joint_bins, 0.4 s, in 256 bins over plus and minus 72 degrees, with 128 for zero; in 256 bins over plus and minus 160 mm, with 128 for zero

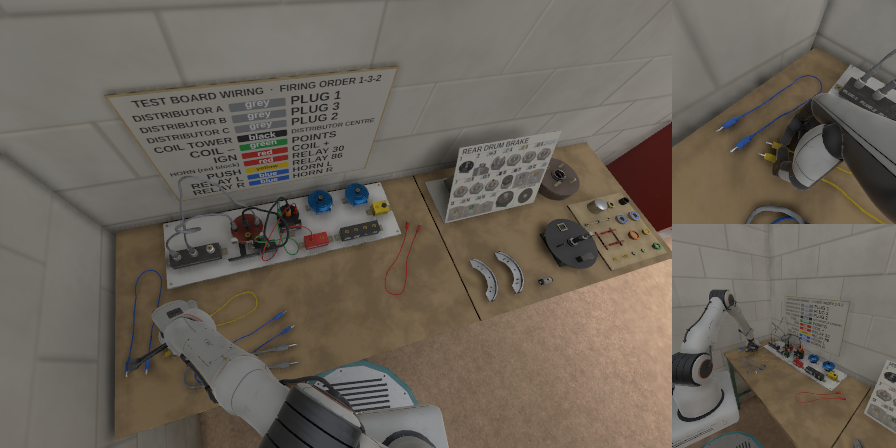R joints -55 46 94 -155 -13 -164, 409 606 1, -35 19 -92, 84 49 -22, 0, tips 25 52 155, 27 78 157, 10 63 93, -14 59 83, -31 58 75. Torso joints 539. Base. Camera 300 244 989, 42 -14 -89, -9 -99 11

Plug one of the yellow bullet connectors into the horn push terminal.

129 127 130 138 138 109 0 127 125 129 127 130 129 128 129 125 128 129 125 128 129 126 128 128 128 128
